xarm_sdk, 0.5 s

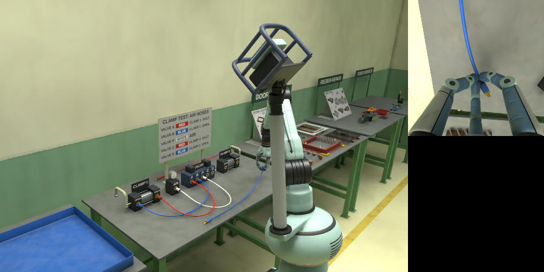R 354 -343 80, 2 -2 -100, 93 -36 2, 2, tips 0 -3 147, 11 9 146, -8 4 143. Base. Camera -696 1291 932, 65 -68 -32, -72 -70 3
arm.set_servo_cartesian([353.6, -342.9, 80.4, 178.6, 0.7, 69.1])
arm.set_gripper_position(12)
arm.move_thumb(0.0, -3.5, 146.6)
arm.move_index(11.3, 9.1, 146.2)
arm.move_middle(-8.3, 3.6, 143.0)
base.move(0.0, 0.0, 0.0)

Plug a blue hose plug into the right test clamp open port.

arm.set_servo_cartesian([417.7, -362.1, 79.6, 177.8, 1.2, 89.8])
arm.set_gripper_position(0)
arm.move_thumb(0.0, 11.0, 137.6)
arm.move_index(-5.3, -2.9, 135.6)
arm.move_middle(2.9, -1.6, 136.5)
